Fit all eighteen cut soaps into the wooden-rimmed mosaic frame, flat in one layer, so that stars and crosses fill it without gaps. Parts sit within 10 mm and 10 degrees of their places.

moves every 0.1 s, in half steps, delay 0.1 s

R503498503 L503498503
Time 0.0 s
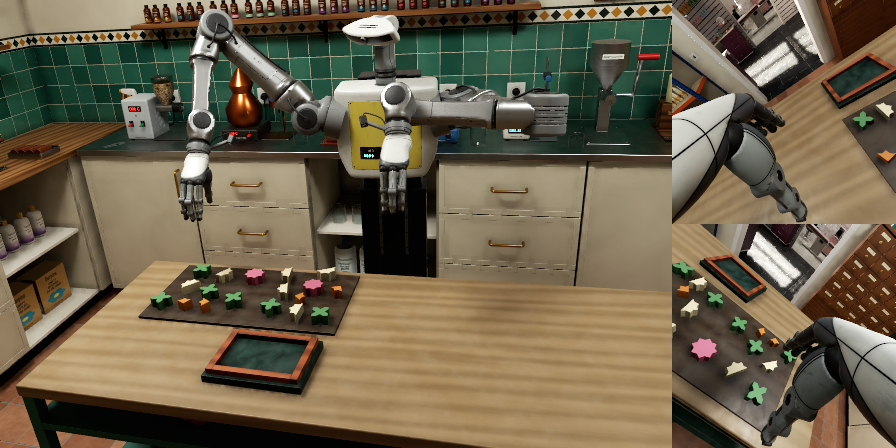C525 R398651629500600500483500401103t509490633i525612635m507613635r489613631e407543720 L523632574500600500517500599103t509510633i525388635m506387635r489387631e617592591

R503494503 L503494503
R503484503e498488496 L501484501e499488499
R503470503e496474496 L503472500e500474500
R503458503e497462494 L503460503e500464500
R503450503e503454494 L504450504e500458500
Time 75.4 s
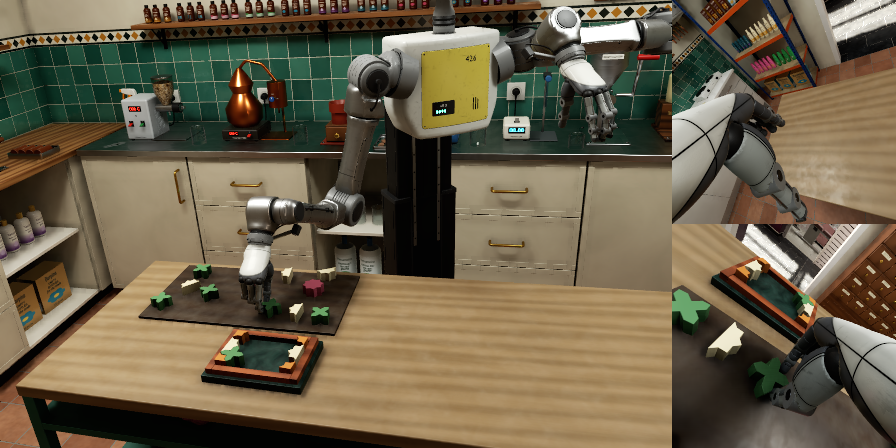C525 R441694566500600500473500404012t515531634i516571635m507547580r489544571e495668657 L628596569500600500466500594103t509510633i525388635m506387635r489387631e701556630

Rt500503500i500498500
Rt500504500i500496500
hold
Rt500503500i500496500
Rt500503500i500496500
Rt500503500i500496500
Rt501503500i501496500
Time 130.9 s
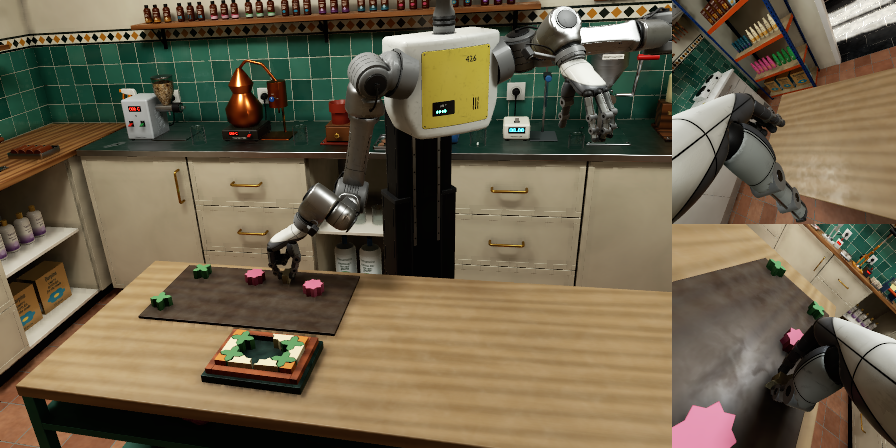C525 R453693602501600500401501515004t516536634i518566635m507547577r489544569e501668679 L628596569500600500466500594103t509510633i525388635m506387635r489387631e701556630

R500460492500494500500t502518494m500500497r500500497e478498482
R497452470500484500500t502517494m500500497r500500497
R493454442500468500500t502518494m500500497r500500497
R492466414500452500500t502518494m500500497r500501497
R492478397500444500500t502517494m500500497r500501497e433482455
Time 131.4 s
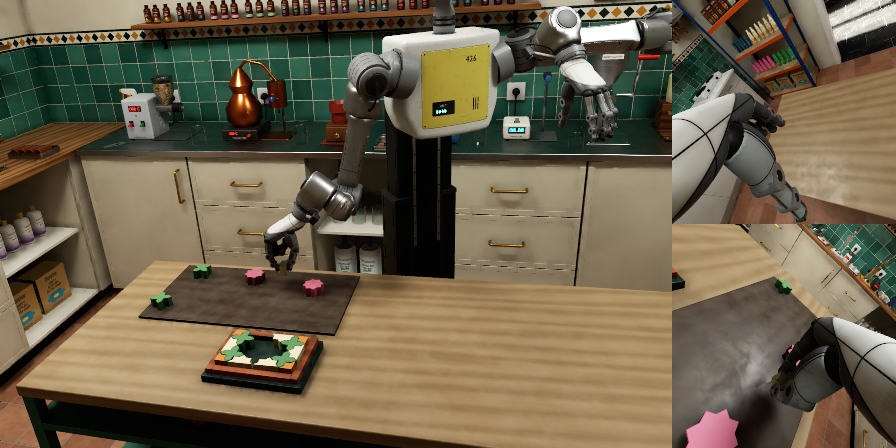C525 R452682592500600500400500497004t516536634i517566635m507548573r489544564e491667671 L628596569500600500466500594103t509510633i525388635m506387635r489387631e701556630

R492488394500440500500t501517494m500500497r500501497
R490492396497438500500t501517494m500500497r500501498
R492494394496440499500t501517494m500501497
R492496394496440499500t501517494r500502499
R490498393496440499500t501517494e437464450
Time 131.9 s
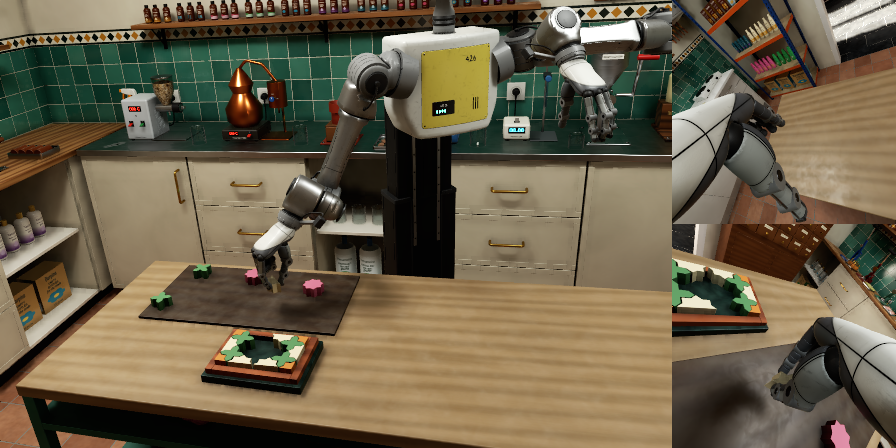C525 R449680563500600501417501444004t516536634i517566635m507548568r489545561e474660657 L628596569500600500466500594103t509510633i525388635m506387635r489387631e701556630

R490500396496440499500t501517494
R492500400496442499500t501517494
R494500412496450499500t501517494
R494502429496460499500t501517494
R497504448497470500500t501517494
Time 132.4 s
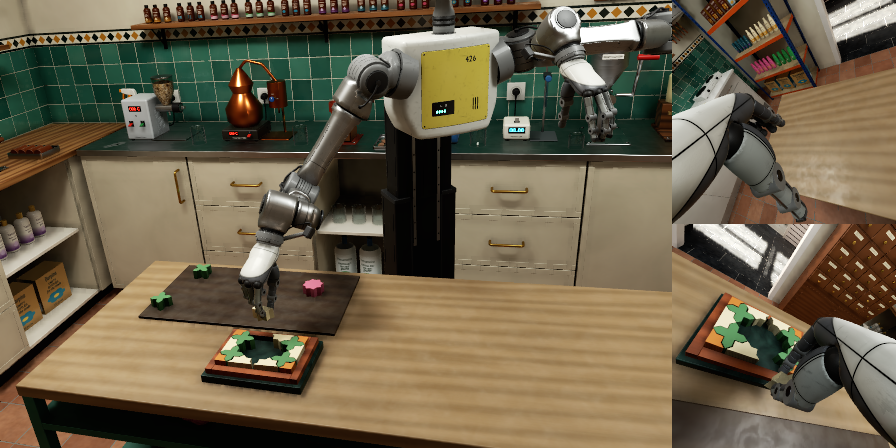C525 R447681535500600502456502410004t516537634i517566635m507549568r489547560e460649643 L628596569500600500466500594103t509510633i525388635m506387635r489387631e701556630

R497504465497478500500t501517494
R498504482496486499500t501517494
Rt501517494
R501498501t501517494
Rt501517494
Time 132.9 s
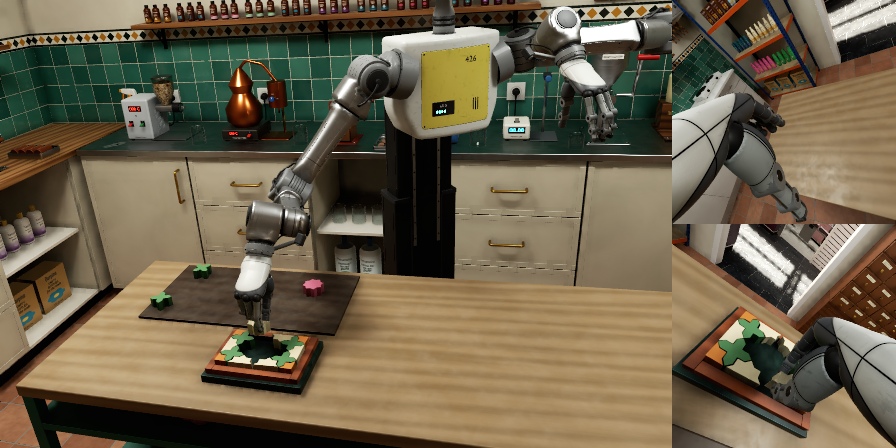C525 R446683528501600500469500405004t516537634i517566635m507549568r489547560e459647639 L628596569500600500466500594103t509510633i525388635m506387635r489387631e701556630

Rt501517494
R502500504499502501500t501517494
R502502504t501517494
R502502504500502500500t501517494
R502504504t501517494
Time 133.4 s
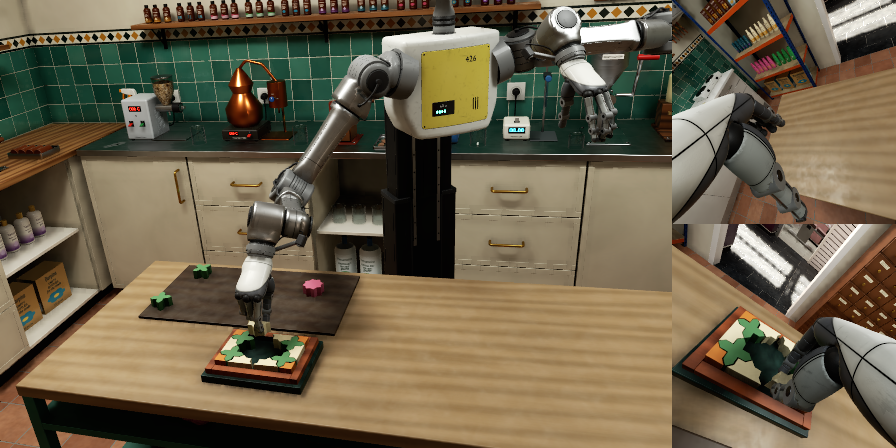C525 R446683528500600500468500405004t516537634i517566635m507549568r489547560e459647640 L628596569500600500466500594103t509510633i525388635m506387635r489387631e701556630

R500506503t501517494
R500506503t501517494
R501506501t501517494
R501508501t501517494
R500508500t501517494
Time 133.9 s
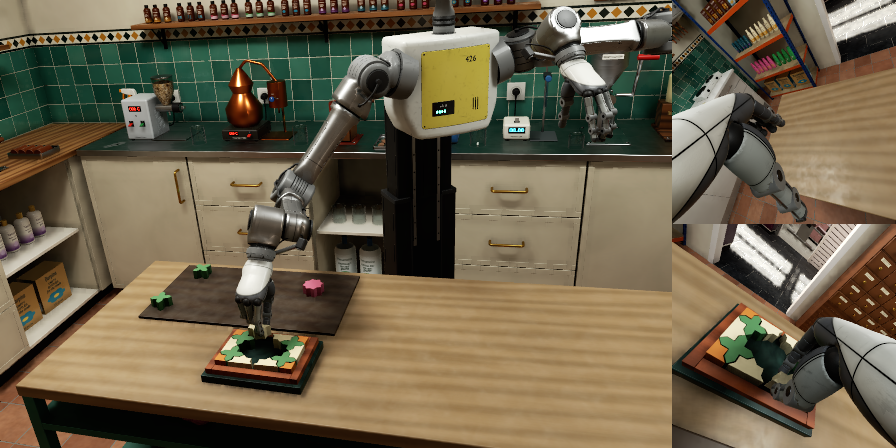C525 R446686528500600500468500405004t516537634i517566635m507549568r489547560e460648640 L628596569500600500466500594103t509510633i525388635m506387635r489387631e701556630

R499506501t500517494
R500504503t500517494
R500504503t500517494
R500506503t500517494
R500506503t500517495
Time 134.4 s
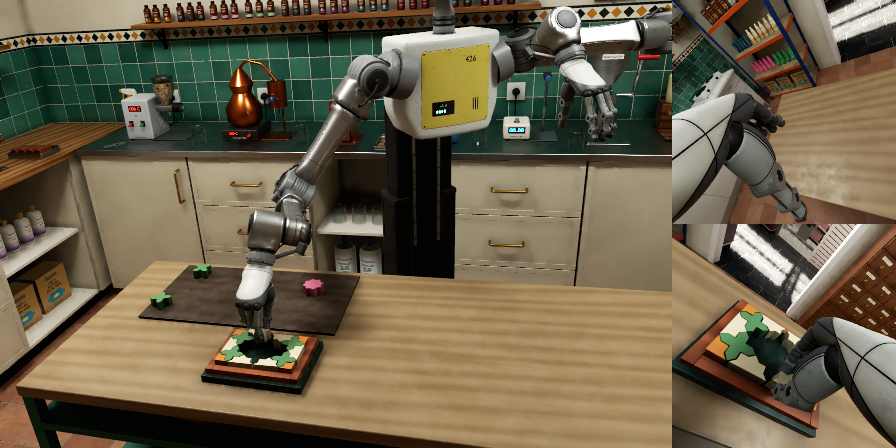C525 R446689528500600500468500405004t516536634i517566635m507549568r489547560e461649640 L628596569500600500466500594103t509510633i525388635m506387635r489387631e701556630

R502506504t500517495
R502504504t500517494i503483494
R500502503t500517494
Rt500517494
Rt500517494
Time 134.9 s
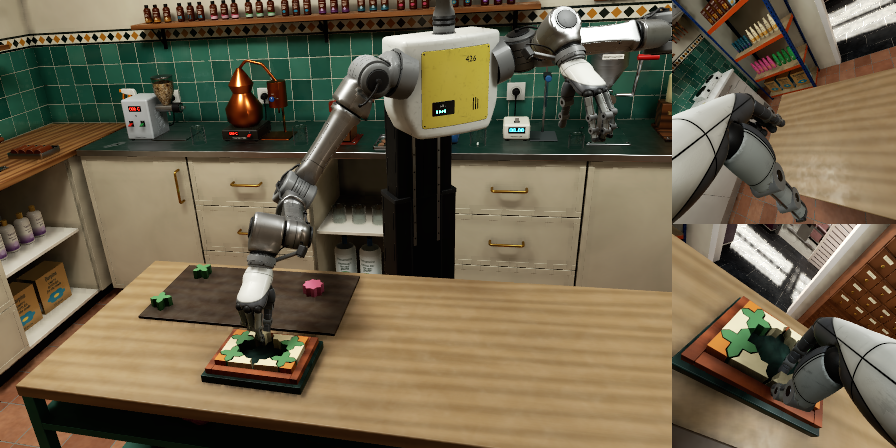C525 R446690528501600500468500405004t516536634i517566635m507549568r489547560e461649640 L628596569500600500466500594103t509510633i525388635m506387635r489387631e701556630

Rt500517494
Rt500517494
R500498503t500517494
Rt500517494
Rt500517495
Rt500517495
Rt500517494
Rt500517494
Rt500517494
Rt500517494
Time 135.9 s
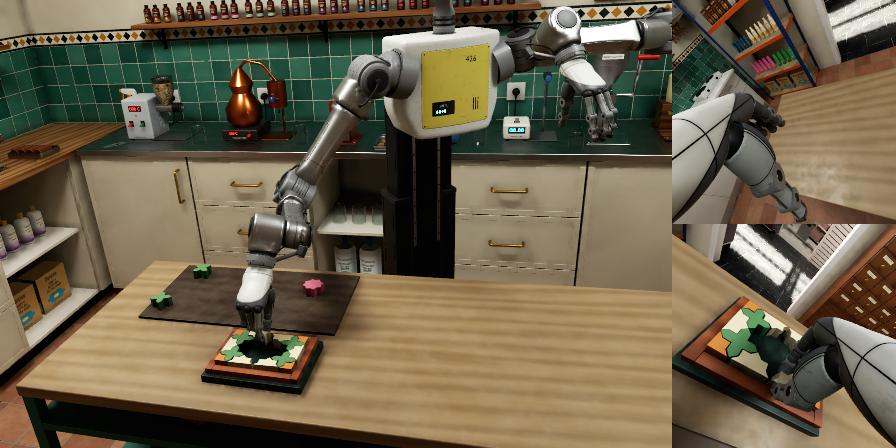C525 R446690528501600500468500405004t516537634i517566635m507549568r489547560e461649640 L628596569500600500466500594103t509510633i525388635m506387635r489387631e701556630

Rt500513496i502487496
Rt500504499i501495499
R500500503t500499500i500501500
hold
Rt500499500
Rt500498500i500500499
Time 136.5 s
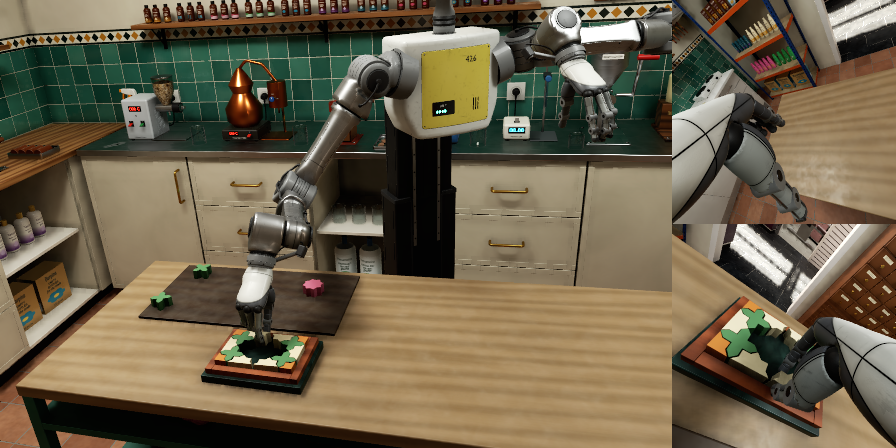C525 R446690528501600500468500405006t516536634i517569636m507549568r489547560e461649640 L628596569500600500466500594103t509510633i525388635m506387635r489387631e701556630

Rt499496500i500502499
R500500503t499491500i500505499m500499503r500499503
R500498503t498490500i499505500m500498506r500499506
R502482504t498489501i499503501m500500507
R496466510500502500500t499492501i500500501m500500507r500499506
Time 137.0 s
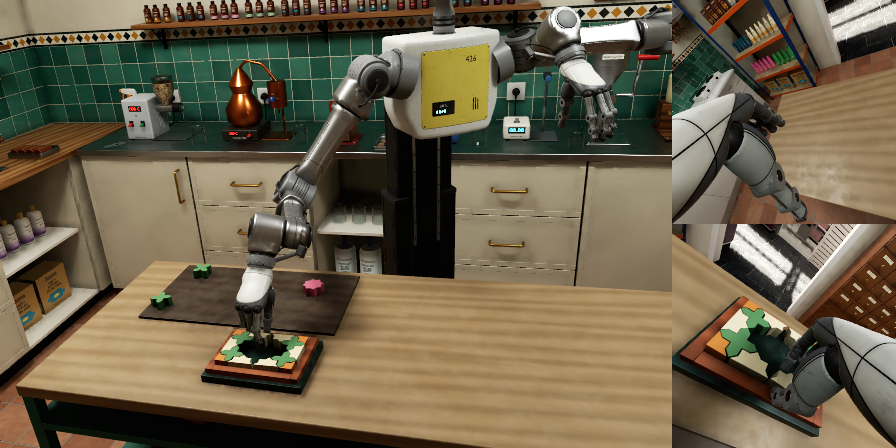C525 R446689528500600500468500405017t515527633i516575635m507547573r489546565e461649640 L628596569500600500466500594103t509510633i525388635m506387635r489387631e701556630

R484464532500506500500t500499501m500500506r500498505
R468470558500510500500t500503500i500498500m500499504r500498504
R452478584500514500500m500500502r500499503
R444486598500518500500m500500502
R441492606500520500500
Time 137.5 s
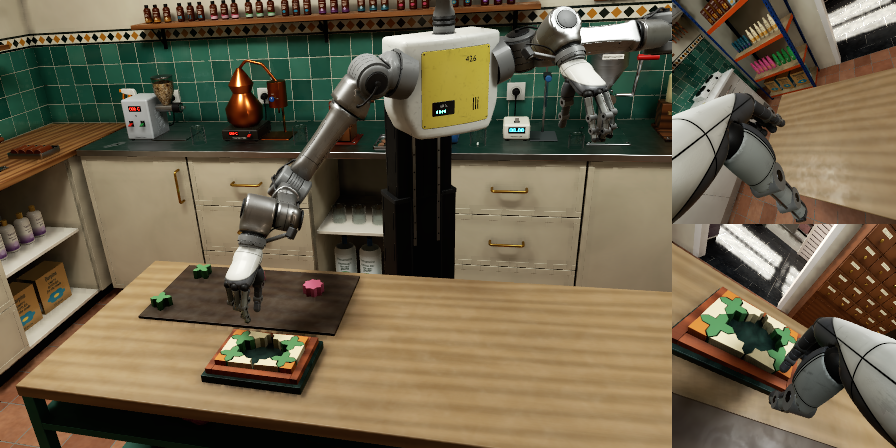C525 R435682545500600499458500409016t515528634i516573636m507547579r489544571e456648655 L628596569500600500466500594103t509510633i525388635m506387635r489387631e701556630

R438496606500520500500
R438498606503520500500
R439500607503520500500
R441500606500520500500
R439500604500520500500
